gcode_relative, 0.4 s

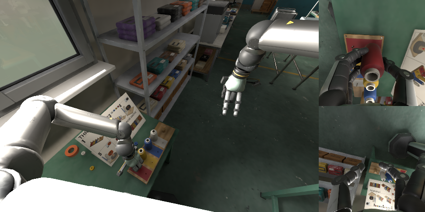R 607 -248 1221, 3 0 -100, -100 0 -3, 34, tips 0 -27 145, 23 103 129, 0 25 147, -23 102 130. L 308 191 917, 0 0 -100, 35 94 -1, 40, tips 0 30 145, 23 -16 146, 0 -28 147, -23 -17 147. Base. Camera 133 13 1648, 65 11 -75, 16 -99 0

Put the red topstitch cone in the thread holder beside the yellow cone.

T1 G91 G1 X0.0 Y0.0 Z0.0 A0.0 B0.0 C0.0 S33.8
T2 G91 G1 X-0.1 Y0.3 Z-9.9 A0.0 B0.0 C0.0 S25.5
